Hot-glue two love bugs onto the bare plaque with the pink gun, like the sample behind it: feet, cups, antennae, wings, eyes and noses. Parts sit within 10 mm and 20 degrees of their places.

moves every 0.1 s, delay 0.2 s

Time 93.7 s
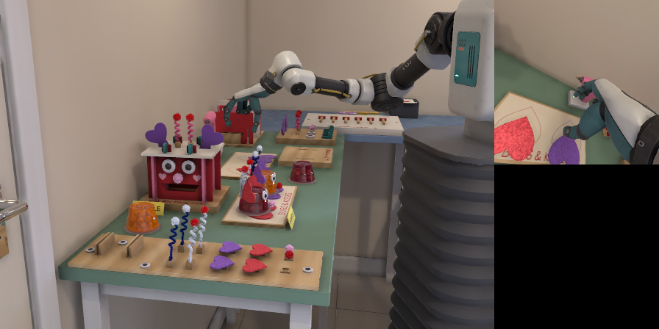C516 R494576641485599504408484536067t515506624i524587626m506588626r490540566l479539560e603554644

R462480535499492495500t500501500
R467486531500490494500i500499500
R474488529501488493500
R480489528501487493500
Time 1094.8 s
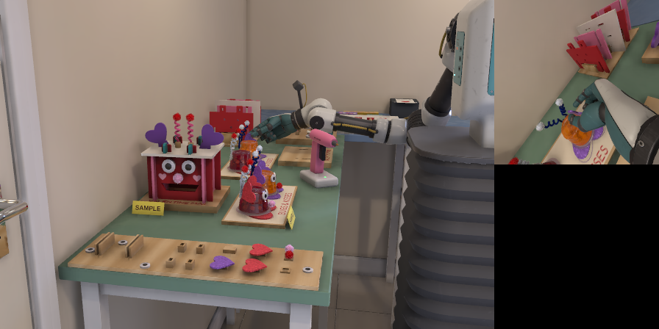C516 R505590662414536463468518593007t515531624i515563626m507544574r490540566l479539559e626578621

R521480507
R517484505
R510489503
hold
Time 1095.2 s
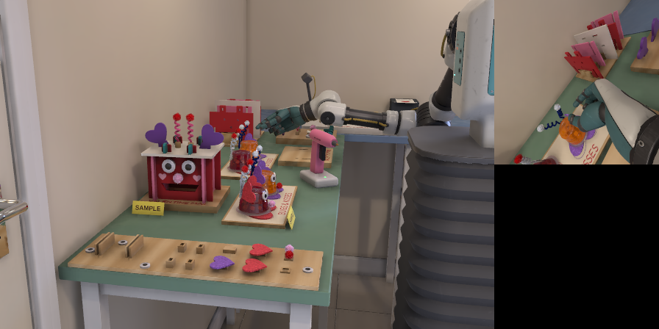C516 R513583665414536463468518593007t515531624i515563626m507544574r490540566l478539560e637572630

hold
hold
R502485495501496493500t500492500i499508500
R504471489503491486500t500480500i499520500
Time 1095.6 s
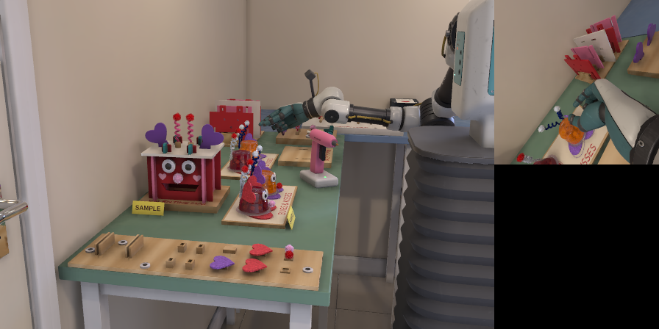C516 R514582665414536463468518593007t515531624i515563626m507544574r490540566l478539560e638571631

R506453479507483480500
R508447470510476478500
R508439466513470481500
R508437468515468487500
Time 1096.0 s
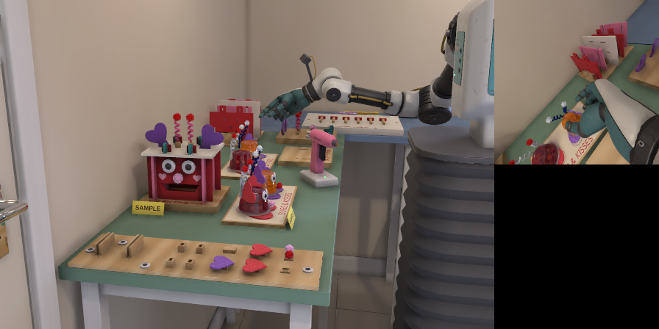C516 R516572660428552454458520589034t515513625i514581626m507544574r490540566l478539560e639563639

R508437475516467495500
R509442483517469500500
R509455492514475502500
R508471497510483502500
